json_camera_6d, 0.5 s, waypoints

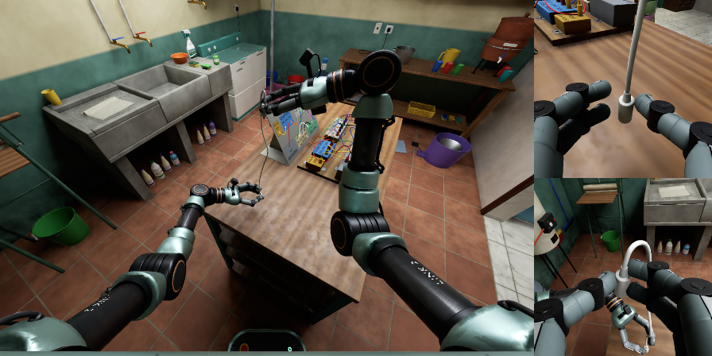R 2 -176 476, -87 6 49, 34 -66 67, 6, tips 0 -13 145, 12 10 146, -12 10 147. L -34 68 814, 91 0 42, 31 67 -67, 20, tips 0 19 145, 12 -18 146, -12 -19 147. Base. Head 0 48. Camera 746, 0 -67 -74
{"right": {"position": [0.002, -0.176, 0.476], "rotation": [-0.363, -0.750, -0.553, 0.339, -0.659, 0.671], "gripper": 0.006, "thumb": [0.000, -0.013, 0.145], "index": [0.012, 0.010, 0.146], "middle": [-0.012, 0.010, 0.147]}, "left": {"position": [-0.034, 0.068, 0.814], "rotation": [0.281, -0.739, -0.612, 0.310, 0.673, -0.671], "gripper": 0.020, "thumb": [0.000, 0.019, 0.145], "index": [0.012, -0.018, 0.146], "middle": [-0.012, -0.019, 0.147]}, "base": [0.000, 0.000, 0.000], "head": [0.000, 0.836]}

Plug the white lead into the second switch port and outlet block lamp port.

{"right": {"position": [0.002, -0.175, 0.477], "rotation": [-0.363, -0.752, -0.551, 0.330, -0.657, 0.678], "gripper": 0.000, "thumb": [0.000, -0.004, 0.141], "index": [0.012, 0.002, 0.143], "middle": [-0.012, 0.002, 0.144]}, "left": {"position": [-0.035, 0.067, 0.814], "rotation": [0.281, -0.739, -0.612, 0.311, 0.673, -0.671], "gripper": 0.003, "thumb": [0.000, 0.010, 0.145], "index": [0.012, -0.009, 0.147], "middle": [-0.012, -0.010, 0.147]}, "base": [0.000, 0.001, 0.000], "head": [0.000, 0.837]}
